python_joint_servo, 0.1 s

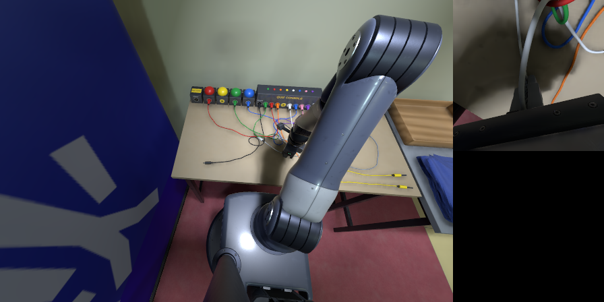R joints 15 42 113 0 24 -78, 386 -90 24, 0 0 -100, 89 -46 0, 3. Torso joints 498. Base. Head 5 62. Camera 6 159 728, 47 4 -88, 9 -100 0
arm.servo_j([0.269, 0.742, 1.969, -0.003, 0.427, -1.362])
arm.gripper.move(0.003)
torso.move(0.498)
base.move(0.000, 0.000, 0.000)
head.move(0.087, 1.080)

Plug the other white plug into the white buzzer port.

arm.servo_j([0.340, 0.675, 1.984, -0.003, 0.480, -1.468])
arm.gripper.move(0.000)
